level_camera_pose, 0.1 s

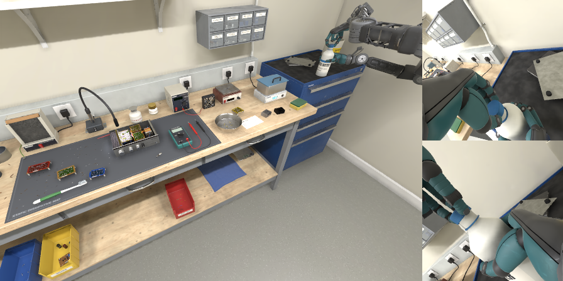R 789 516 1424, -96 17 -23, -24 0 97, 52, tips 17 17 124, 21 84 125, 5 85 125, -12 87 121. L 806 422 1432, -1 100 0, 99 1 -14, 24, tips 15 -27 123, 25 -66 125, 6 -67 125, -10 -43 56. Base. Camera 1346, -1 66 75, 100 1 0
R697629606404517477476500597052t500500500i500500500m500500500r500500500 L702605608499600500599501486024t500500500i500500500m500500500r500500500 B500500500

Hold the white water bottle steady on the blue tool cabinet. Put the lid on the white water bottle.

R698630606404518477477500597037t501529493i499483499m499493499r500495500 L702608608498600499597501475009t505466486i496519493m499519492
